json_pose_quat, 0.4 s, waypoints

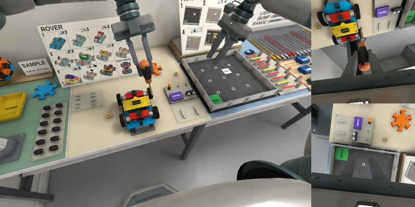R 591 -425 179, 0 30 -95, 100 0 0, 40. L 524 -101 239, -53 -12 -84, 0 -99 13, 33. Base. Camera 127 -24 586, 57 -16 -80, -27 -96 0
{"right": {"position": [0.591, -0.425, 0.179], "rotation": [0.107, -0.699, -0.699, -0.107], "gripper": 0.040}, "left": {"position": [0.524, -0.101, 0.239], "rotation": [0.065, 0.959, -0.017, -0.277], "gripper": 0.033}, "base": [0.000, 0.000, 0.000]}

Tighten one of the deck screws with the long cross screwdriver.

{"right": {"position": [0.592, -0.425, 0.179], "rotation": [0.107, -0.699, -0.699, -0.106]}, "left": {"position": [0.512, -0.100, 0.238], "rotation": [0.016, 0.953, 0.040, -0.301], "gripper": 0.000}}
